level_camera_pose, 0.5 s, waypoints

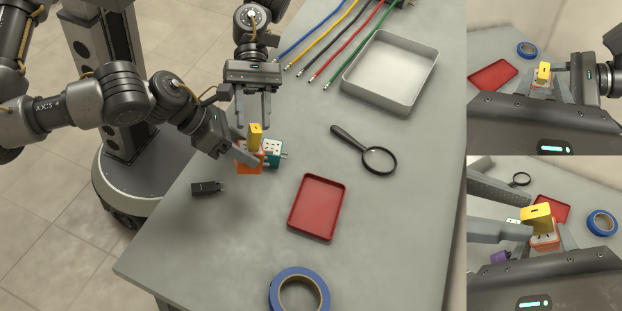R 52 600 484, 78 62 -6, 12 -26 -96, 50. L 57 547 517, 3 40 -92, -99 -13 -9, 39. Camera 740, 3 78 62, 100 -3 0
R513650371578562494512474404050 L514637379503540408401487491039

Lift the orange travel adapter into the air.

R513650371578562494512474404040 L514639374504540408401487490039
